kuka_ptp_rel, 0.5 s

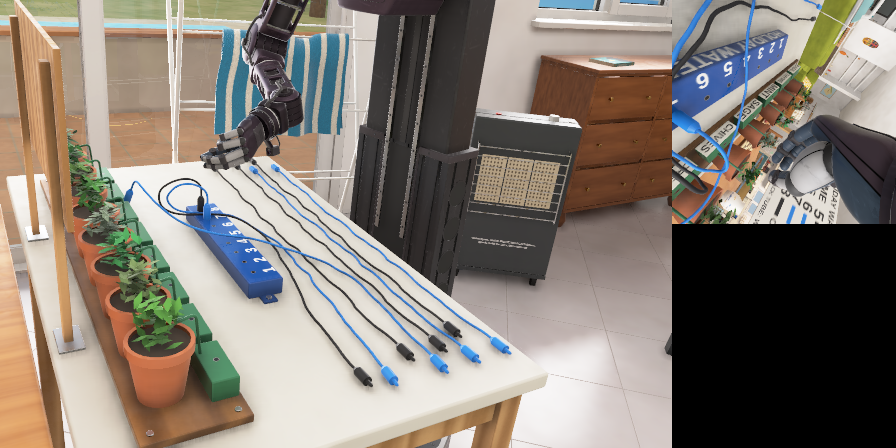R joints 1 33 -63 110 -61 -51 6, 394 -76 156, 85 -43 -29, 43 90 -8, 7, tips 13 30 104, 20 48 105, 5 49 105, -8 34 55, -18 32 50. Torso joints 841. Base. Camera 1025 857 536, -66 -63 -40, -72 69 9

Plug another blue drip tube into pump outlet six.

PTP_REL {A1 -0.33, A2 8.03, A3 0.74, A4 0.70, A5 -3.63, A6 6.23, A7 4.87}
GRIP(18.3)
SET_thumb({thumb_x 0.3, thumb_y -5.9, thumb_z 0.2})
SET_index({index_x 0.0, index_y 5.8, index_z -0.1})
SET_middle({middle_x 0.2, middle_y 5.8, middle_z -0.1})
